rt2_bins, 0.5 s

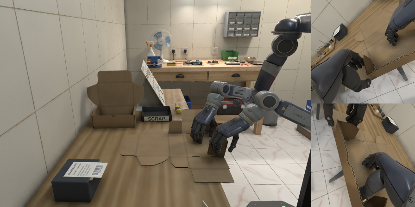R 474 -23 817, 2 -1 -100, 72 69 1, 74, tips 15 3 124, 21 92 125, 4 92 125, -12 92 122, -27 93 108. L 443 136 851, 9 0 -100, -100 -4 -9, 40, tips 15 -18 124, 21 -73 125, 4 -74 125, -12 -74 122, -28 -76 110. Base. Camera 699 874 1289, 0 -95 -32, -100 1 -1

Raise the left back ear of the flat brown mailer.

0 128 128 128 128 128 128 35 128 127 128 128 128 128 128 128 128 128 128 128 128 128 128 148 138 162 122 116 93 143 127 127 128 128 128 128 128 128 128 128 127 128 128 128 128 128 128 128
